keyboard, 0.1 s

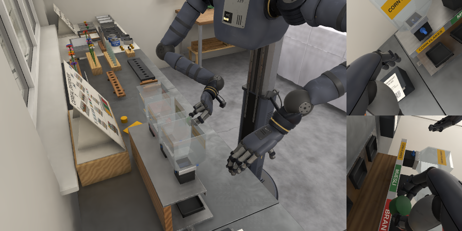R 44 644 914, -83 44 -34, 30 -17 -94, 27, tips 15 25 124, 24 67 125, 5 67 125, -10 43 56, -22 42 51. L 207 576 586, 0 100 0, 96 0 27, 96, tips 15 23 117, 22 -117 118, 4 -118 118, -12 -118 115, -28 -115 95. Base. Camera 819, -3 56 83, 100 5 0

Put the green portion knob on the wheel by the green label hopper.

R> d5 r5 s27 i1 q1 j4 x14
